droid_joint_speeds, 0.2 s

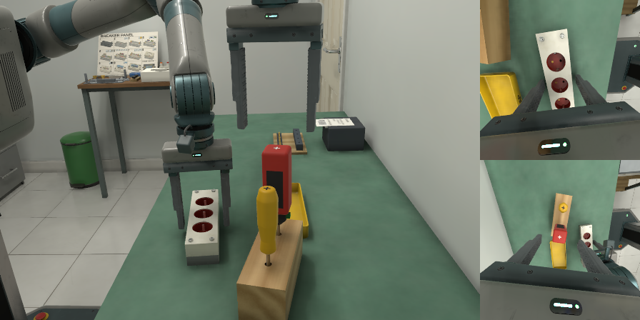R joints 121 27 -123 72 -59 84 -43, 714 -239 270, 0 0 -100, -98 21 0, 94. L joints 109 -9 -128 84 117 -54 174, 569 -123 30, 0 0 -100, -99 -10 0, 80. Torso joints 646. Base. Camera 697 -825 443, -6 93 -37, 100 5 -4

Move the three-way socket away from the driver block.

[0.00, 0.00, 0.00, 0.00, 0.00, 0.00, 0.00, 0.27, 0.00, 0.00, 0.00, 0.00, 0.00, 0.00, 0.00, 0.68, 0.000, 0.000, 0.000, 0.00]
